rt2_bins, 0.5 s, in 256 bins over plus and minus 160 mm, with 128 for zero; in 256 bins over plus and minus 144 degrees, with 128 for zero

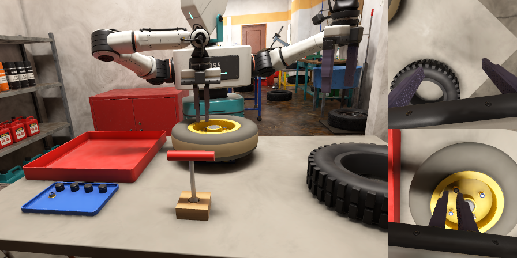R 340 -80 979, 1 -1 -100, 19 98 -1, 18. L 462 317 1078, 0 1 -100, -53 85 1, 128. Base. Camera 1179 -169 1197, -95 6 -29, 8 99 -6

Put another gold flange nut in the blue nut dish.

0 125 133 104 128 128 128 219 128 128 128 128 128 128 0 128 128 128
